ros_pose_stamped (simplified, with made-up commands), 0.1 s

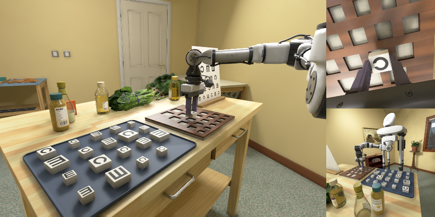R 676 -203 57, 0 1 -100, -1 100 1, 36. Base. Camera 284 430 288, 63 -72 -29, -75 -66 1
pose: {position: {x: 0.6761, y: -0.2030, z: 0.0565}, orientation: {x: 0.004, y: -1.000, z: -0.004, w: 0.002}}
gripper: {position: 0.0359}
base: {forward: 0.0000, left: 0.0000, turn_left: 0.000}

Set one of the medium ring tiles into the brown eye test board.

pose: {position: {x: 0.6780, y: -0.2070, z: 0.0552}, orientation: {x: 0.005, y: -1.000, z: -0.002, w: 0.001}}
gripper: {position: 0.0000}
